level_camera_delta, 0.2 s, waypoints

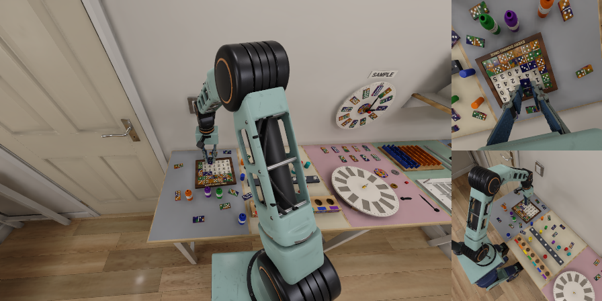R -79 568 511, 0 100 0, -100 0 -3, 23. Base. Head -3 45. Camera 1500, 0 71 71, 100 0 0

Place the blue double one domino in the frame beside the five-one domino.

R474525495500490501497
